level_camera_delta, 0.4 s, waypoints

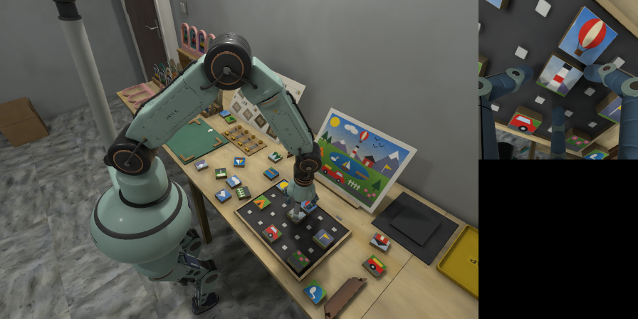R 183 745 529, 1 100 0, 65 0 -76, 66, tips 0 -41 146, 35 21 146, -36 21 146. Base. Camera 805, -2 69 73, 100 4 0

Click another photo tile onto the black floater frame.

R461490594500450500500t500500500i500500500m500500500 B500500500
